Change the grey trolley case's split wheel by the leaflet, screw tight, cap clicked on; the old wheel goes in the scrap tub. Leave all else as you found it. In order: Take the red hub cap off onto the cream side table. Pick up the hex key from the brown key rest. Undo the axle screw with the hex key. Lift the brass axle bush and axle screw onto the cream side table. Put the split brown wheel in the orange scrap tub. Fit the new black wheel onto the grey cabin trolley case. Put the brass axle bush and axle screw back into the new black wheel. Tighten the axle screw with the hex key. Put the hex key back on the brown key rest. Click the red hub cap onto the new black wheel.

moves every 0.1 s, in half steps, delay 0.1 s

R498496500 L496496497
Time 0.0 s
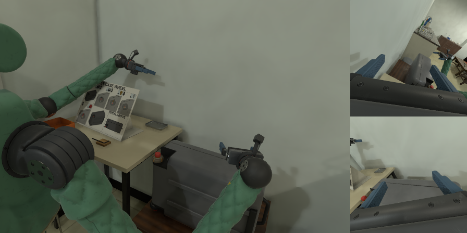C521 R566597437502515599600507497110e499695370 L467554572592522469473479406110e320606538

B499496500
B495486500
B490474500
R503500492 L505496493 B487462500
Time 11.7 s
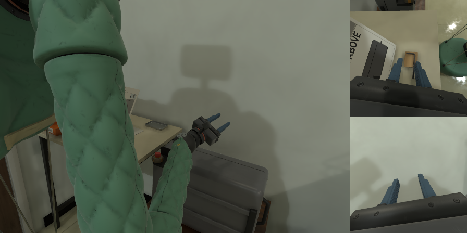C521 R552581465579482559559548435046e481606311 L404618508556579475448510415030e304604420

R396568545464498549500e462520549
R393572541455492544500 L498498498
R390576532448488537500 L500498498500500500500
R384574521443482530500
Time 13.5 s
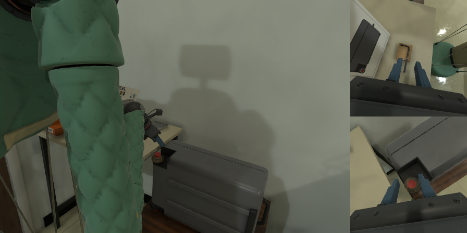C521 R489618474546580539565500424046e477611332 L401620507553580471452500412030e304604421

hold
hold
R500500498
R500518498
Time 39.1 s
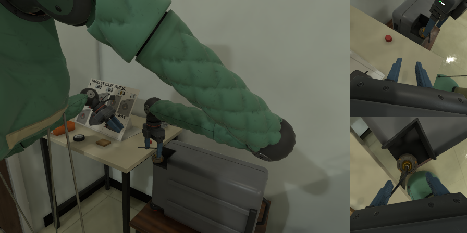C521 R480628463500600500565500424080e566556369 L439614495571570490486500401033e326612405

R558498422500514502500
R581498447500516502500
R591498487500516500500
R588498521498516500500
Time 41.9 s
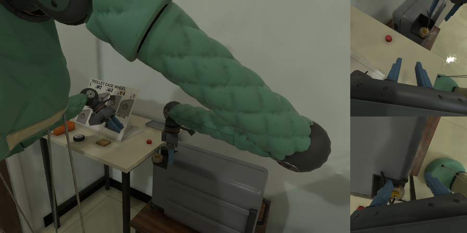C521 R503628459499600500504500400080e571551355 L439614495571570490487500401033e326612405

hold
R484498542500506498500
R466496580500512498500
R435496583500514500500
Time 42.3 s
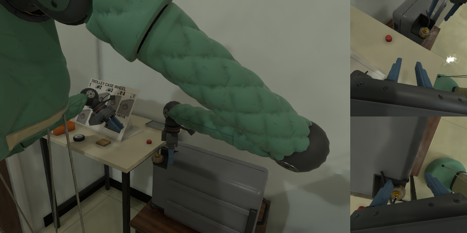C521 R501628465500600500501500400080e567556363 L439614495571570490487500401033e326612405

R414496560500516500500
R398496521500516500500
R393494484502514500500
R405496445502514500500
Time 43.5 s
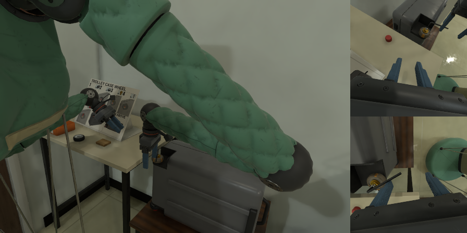C521 R486628448500600501468501405080e566558350 L439614495571570490487500401033e326612405

R559496578498514500500
R518496596498516500500
R487496603500516500500
R446496589502514500500
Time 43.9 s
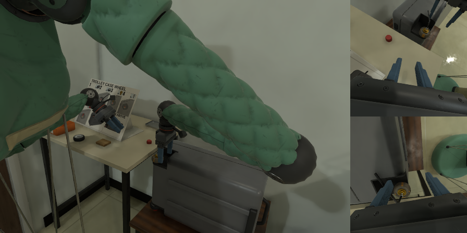C521 R496628465499600500457499410079e562563362 L439614495571570490487500401033e326612405

R420494565502514498500
R398496531500516498500
R393496498500516498500
R403496457500514500500
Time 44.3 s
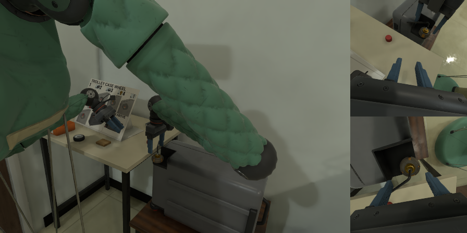C521 R482627477500600500448500414080e553571373 L439614495571570490486500401033e326612405

R424496430502514500500
R461498409502516500500
R494500402500516500500
R535498414498514500500
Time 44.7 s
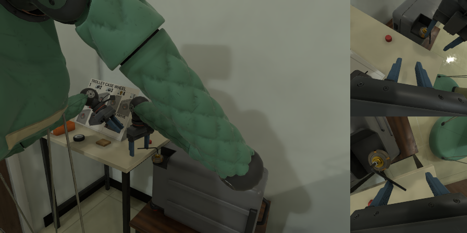C521 R466627461500600501438500422080e549577363 L439614495571570490486500401033e326612405

R564498435500514500500
R584498468500516500500
R590498503500514500500
R585498543498514500500
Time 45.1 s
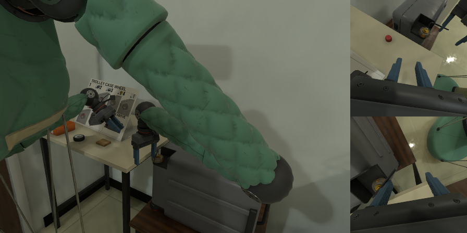C521 R481627451500600501430500429080e559567351 L439614495571570490487500401033e326612405

R566498573498516500500
R530496594500516500500
R495496600500514500500
R456494592500514498500
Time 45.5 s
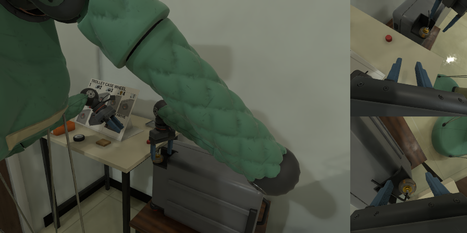C521 R492628467499600500422499437080e556570361 L439614495571570490487500401033e326612405

R430494578502514498500
R419496544502508498500
R419496512
R436496494
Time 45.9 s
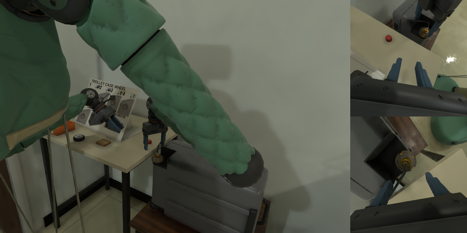C521 R478627480500600500418500443080e544579374 L439614495571570490486500401033e326612405

R460496486500500500500
R505498481494500497500
R544498478491500495500
R566500478489500492500
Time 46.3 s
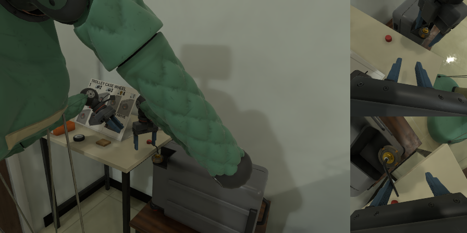C521 R474627478501600498418500443080e544579374 L439614495571570490487500401033e326612405

R564500477489500492500
R543500484491500493500
R522502491
R507502495
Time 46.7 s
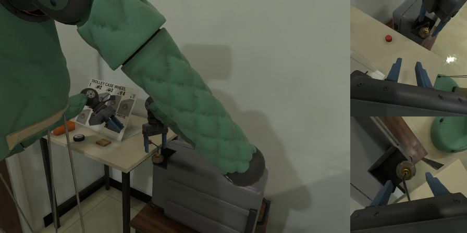C521 R486628474506599491418500443080e549575372 L439614495571570490487500401033e326612405

hold
hold
hold
R498496500500500500460
R498496500500500500460
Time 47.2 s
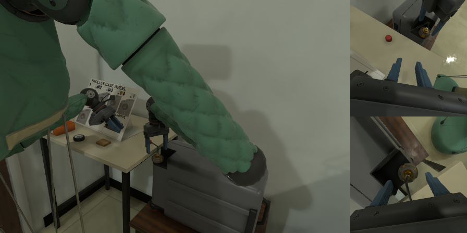C521 R486628474506599491418500443080e549575372 L439614495571570490487500401033e326612405

R498496498500500500460
R496498497500500500460
R496498499500500500461
R498498500
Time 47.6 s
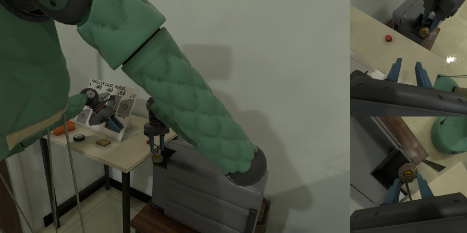C521 R486628474506599491418500443021e549575372 L439614495571570490487500401033e326612405

hold
hold
R498496498504500503500
R498496498511500508500
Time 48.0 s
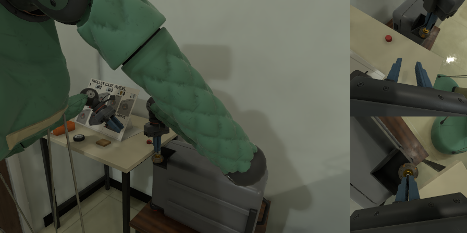C521 R486628474506599491418500443004e549575371 L439614495571570490487500401033e326612405

R501496496517500511500
R501496496518500513500
R499498496515478510500
R499498496507436505500
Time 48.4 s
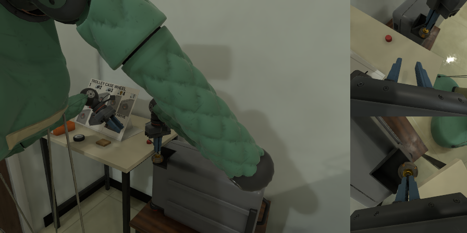C521 R487628473498600503419500442004e553573363 L439614495571570490487500401033e326612405

R497498495502406500500
R497498495500396500500
R497498493498394498500
R499498494500392498500
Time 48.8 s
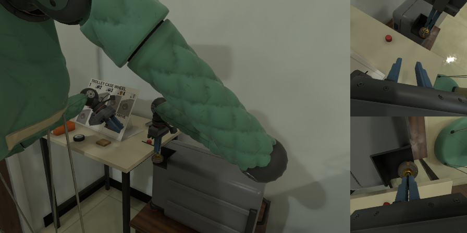C521 R486628473494600502462500407004e559566367 L439614495571570490487500401033e326612405

R501498494500392498500
R501498494500396500500
R501498494500408500500
R501498496500424500500
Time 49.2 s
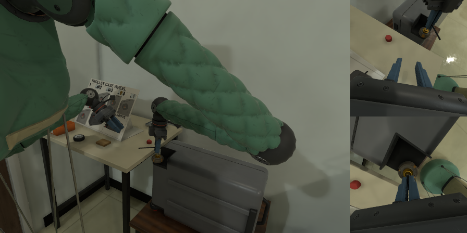C521 R486628472495600498546500411004e565556374 L439614495571570490487500401033e326612405

R501482496500452498500
R500454498500480498500
R510430498505492497500
R527422498509494493500
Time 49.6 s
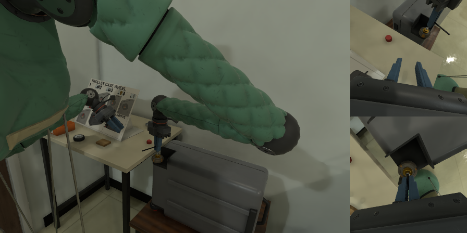C521 R487622471497600497570500429004e568550376 L439614495571570490487500401033e326612405

R545440497516492488500 L511500492
R561468497522488485500 L535502481502500502500
R573490497525486481500 L559506470501500504500
R575496497527486480500 L578508463501500506500
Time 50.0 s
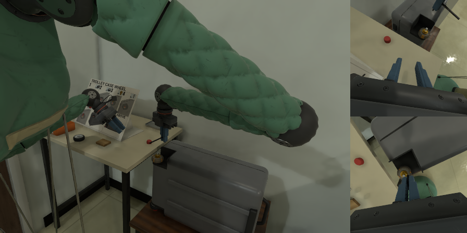C521 R498612471506599510576503435004e575541367 L445615493570571490486500401033e331612404

R573496497527486480500 L587510458501500506500
R573496497529486480500 L589508457501500506500
R575494497529486480500 L591508457501500506500
R571492497527486482500 L589508459501500506500
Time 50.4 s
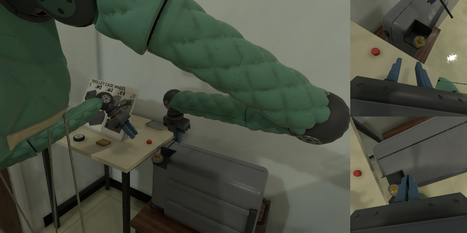C521 R515612470518593531582503443004e581532355 L463618484566574491486500401033e344613402

R572492495527486482500 L587508458501500506500e566496502
R571492497527486480500 L587510458501500506500e564494502
R561494497525488481500 L576508463501500504500e561494499
R547494497520490487500 L559504470501498504500e551494499
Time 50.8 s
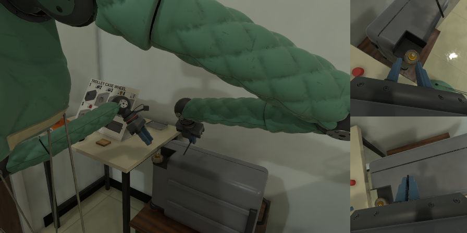C521 R531611470526582550588501453004e584524344 L483620475563577491486500401033e357612401

R531494497513494492500 L537502481
R512494498 L513498492500500500500
hold
R496496499500500498500
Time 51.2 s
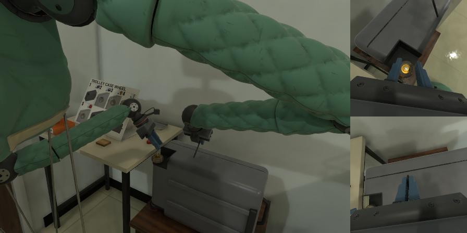C521 R537611469528577558590501456004e585521340 L490621472562578492487500401033e360612400

hold
R498498498
L498504498
L496518499
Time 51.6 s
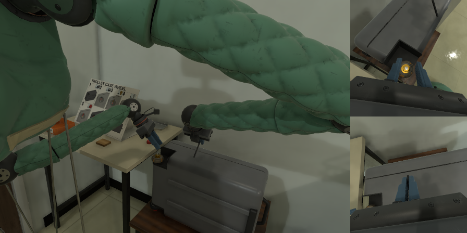C521 R536611469528576558590500456004e584521340 L490621472562578492487500401033e360612400

L496530499
L496534499
L496532499
L496532499
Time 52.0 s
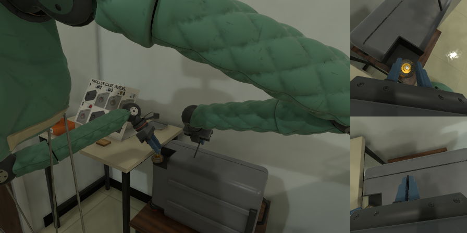C521 R536611469528577558590500456004e585521340 L489628472562578492487500401033e359612399

L496522497
L496508497
hold
hold
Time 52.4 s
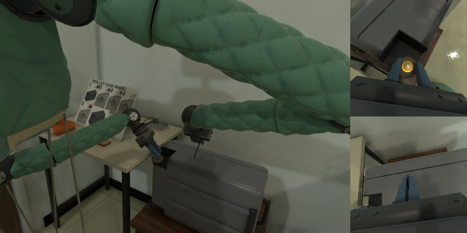C521 R536611469528577558590500456004e585521340 L489632472562578492487500401033e358612398

L498498500500500500466
hold
hold
hold
hold
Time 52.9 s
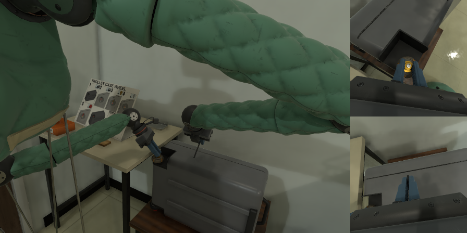C521 R536611469528577558590500456004e584521340 L489632472562578492487500401018e358612398

hold
L498480498
L498452498e510496514
L487434504500498500500e507498519
L467432515500496500500e498500516
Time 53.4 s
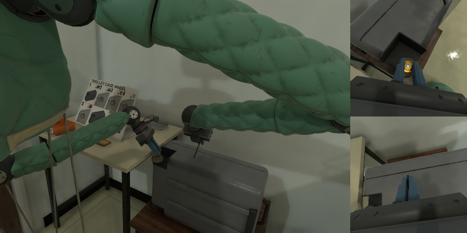C521 R536611469528577558590500456004e584521340 L489626472562578492487500401017e359612400

L441448530500492498500e480502511
L417474540500488498500e461502504
L402494546500486500500e449504501
L400500548500486500500e449504501
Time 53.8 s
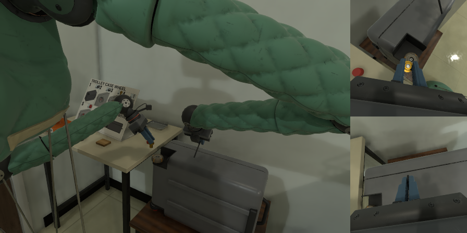C521 R536611469528577558590500456004e584521340 L475618479563578496494500400017e350613400

L410508547500488500500e453502501
L421522541500488500500e458500498
L443538528
L472550512500496500500
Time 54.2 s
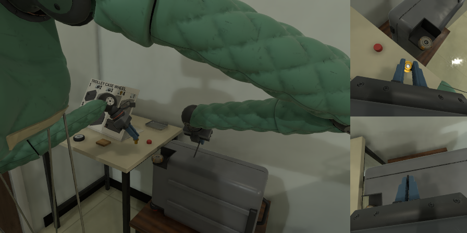C521 R536611469528577558590500456004e585521340 L458622489563578502503500400017e340613398

L491550503
L498538498
L498520498
hold
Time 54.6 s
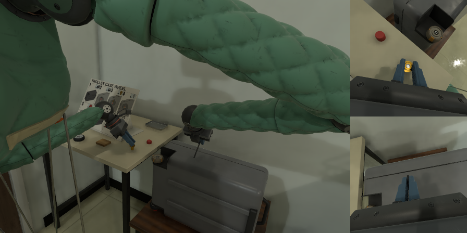C521 R537611469528577558590500456004e585521340 L456631490563578502504500400017e339613396

L498500498
hold
hold
L498496500500500500540
L498496500500500500540
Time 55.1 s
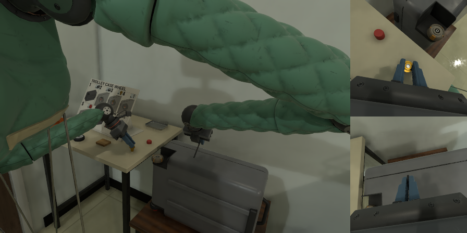C521 R536611469528577558590500456004e584521340 L456632490562578502504500400017e339613396

L498498500500500500540
L498498498500500500540
L498498498500500500525
hold
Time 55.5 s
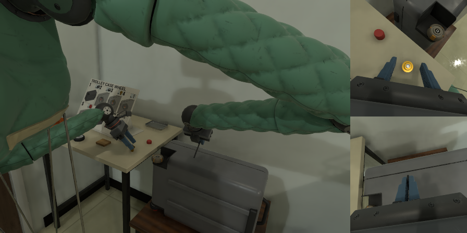C521 R536611469528577558590500456004e584521340 L456632489562578502504500400065e339613396

hold
L498496500
L500482498
L505458495
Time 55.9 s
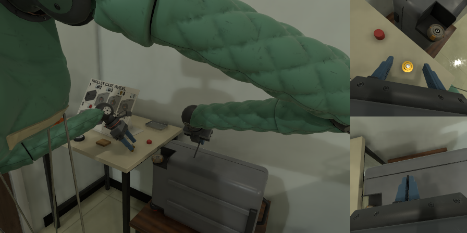C521 R536611469528577558590500456004e584521340 L456631489562578502504500400072e339613396

L524448485502504500500e523500522
L553458471502508502500e539498526
L575476461499512504500
L586488454499514504500
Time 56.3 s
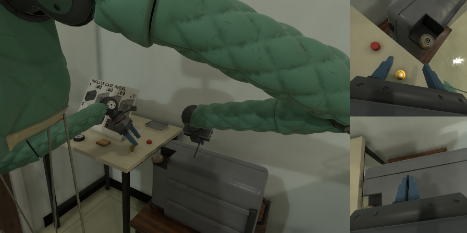C521 R536611469528577558590500456004e585521340 L466623484561579499498500400072e346613399

L586496452499512504500
L586498452501512504500e560494515
L575498459502512502500e554492518
L555498468500510502500e544492515
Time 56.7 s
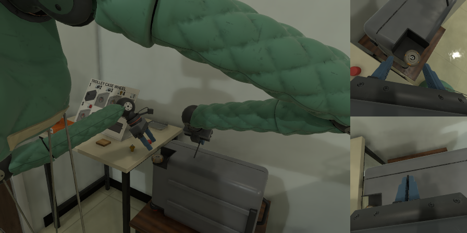C521 R537611469528577558590500456004e585521340 L485623474558581494489500401072e358612401

L531496480
L514496490500502500500
hold
hold
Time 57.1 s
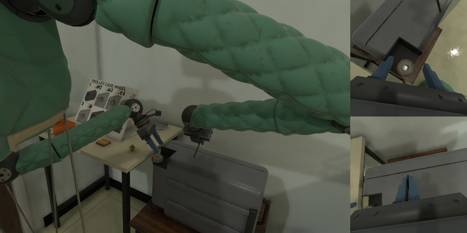C521 R536611469528577558590500456004e584521340 L489623472558581493487500401072e361611401

hold
L498512500
L498526500
L498534500
L498534500
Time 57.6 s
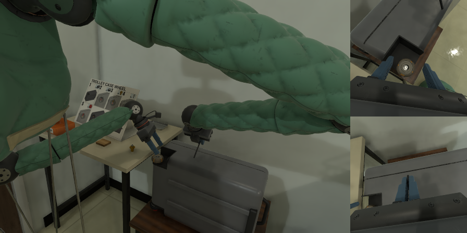C521 R536611469528577558590500456004e584521340 L489626472558581492487500401072e361611401

L496534499
L498532500
L498532498e499500506
L498528498
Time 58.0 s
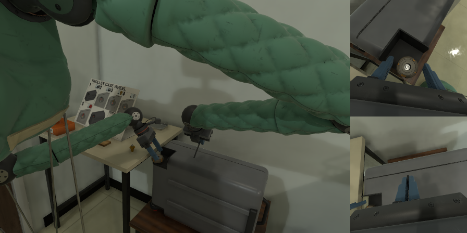C521 R536611469528577558590500456004e584521340 L489635472558581492487500401072e359612399

L496516499
L498502500
hold
hold
L498496498500500500460
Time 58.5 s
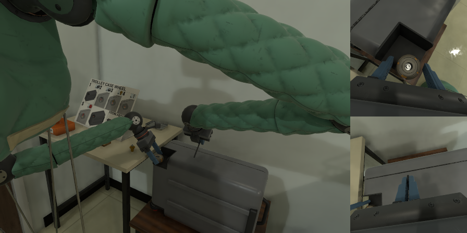C521 R536611469528577558590500456004e585521340 L489638472558581492487500401072e359612399

L498498498500500500460
L498498500500500500460
hold
L498496500500500500460
L498496498500500500490
L498478498500500500490
